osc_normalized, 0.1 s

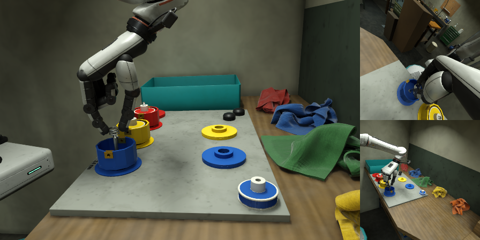R 530 64 911, 0 0 -100, -79 -61 0, 7, tips 22 46 176, 22 86 178, 10 63 92, -15 60 82, -31 58 74. Base. Camera 898 -397 1095, -40 87 -30, 92 40 -5

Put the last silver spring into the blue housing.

[0.004, 0.001, -0.031, 0.000, 0.000, 0.000, 1.00, 0.000, 0.000, 0.000, 0.000, 0.000, 0.000, 0.000, 0.000, 0.000, 0.000, 0.000, 0.000, 0.000, 0.000, 0.000, 0.000, 0.000, 0.000]
